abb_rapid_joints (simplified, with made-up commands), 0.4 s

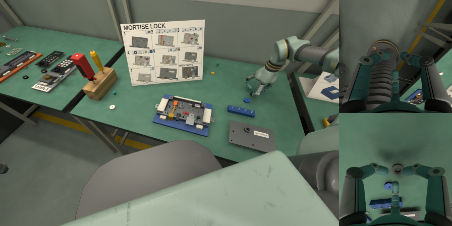R joints 101 73 -122 73 -104 84 -43, 435 -604 23, 0 0 -100, -96 -28 0, 35, tips 0 -26 133, 22 13 133, -22 13 133. L joints 110 89 -95 129 -125 126 16, 301 426 170, 0 0 -100, 94 33 0, 41, tips 0 21 147, 18 -11 147, -37 -22 146. Torso joints 315. Base. Camera 93 -21 539, 54 -17 -82, -29 -96 0
T_ROB_R: MoveAbsJ [100.8,73.2,-121.7,72.5,-104.4,83.6,-43.4], v10, fine, tool0;
T_ROB_R: g_MoveTo 34.8;
T_ROB_R: Set_thumb [0.0,-25.6,132.8];
T_ROB_R: Set_index [21.6,12.9,132.6];
T_ROB_R: Set_middle [-22.0,12.5,132.7];
T_ROB_L: MoveAbsJ [110.1,89.3,-95.4,129.3,-125.1,126.3,15.5], v10, fine, tool0;
T_ROB_L: g_MoveTo 40.6;
T_ROB_L: Set_thumb [0.0,20.6,146.6];
T_ROB_L: Set_index [18.4,-10.8,146.9];
T_ROB_L: Set_middle [-37.0,-21.9,146.4];
Set_torso [315.2];
Set_base [0.0,0.0,0.0];

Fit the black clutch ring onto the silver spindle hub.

T_ROB_R: MoveAbsJ [100.4,73.3,-121.6,72.7,-104.2,83.2,-43.1], v10, fine, tool0;
T_ROB_R: g_MoveTo 35.4;
T_ROB_R: Set_index [21.9,13.1,132.8];
T_ROB_R: Set_middle [-21.5,13.1,132.9];
T_ROB_L: g_MoveTo 40.5;
T_ROB_L: Set_thumb [0.0,20.5,146.6];
T_ROB_L: Set_index [19.1,-10.8,147.2];
T_ROB_L: Set_middle [-37.1,-22.0,146.3];
